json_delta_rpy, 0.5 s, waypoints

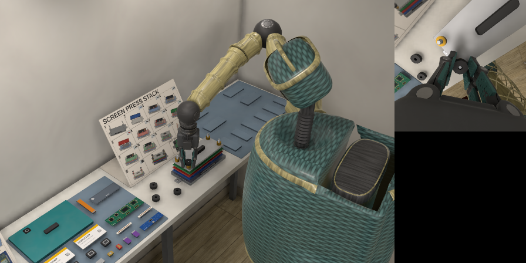R 520 -121 102, 0 0 -100, -89 -46 0, 27. Base. Camera -268 1083 1306, 43 -68 -59, -85 -53 1

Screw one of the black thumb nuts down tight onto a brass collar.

{"arm": {"position": {"x": 0.8, "y": 0.2, "z": 0.2}, "rotation": {"roll": -0.1, "pitch": 0.4, "yaw": 38.8}, "grip": 0.38}}
